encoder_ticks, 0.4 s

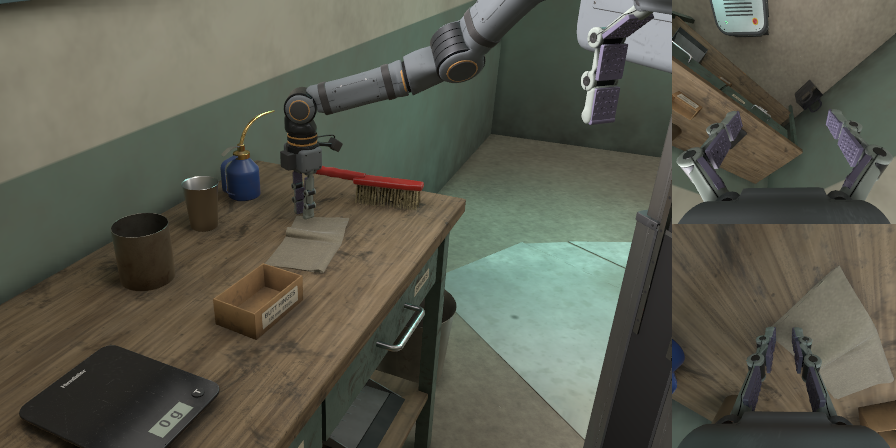R joints 13 38 53 39 -73 -41, 429 -532 31, 1 0 -100, -31 95 0, 22. L joints -3 132 120 126 -67 24, 402 337 456, 0 0 -100, 0 100 0, 106. Torso joints 873. Camera 742 658 599, -28 -85 -44, -95 31 0
2197,2478,2652,2489,1214,1584,22,2010,3549,3413,3487,1281,2318,106,873

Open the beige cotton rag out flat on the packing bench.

2202,2469,2623,2481,1238,1590,22,2011,3549,3415,3487,1280,2319,106,873
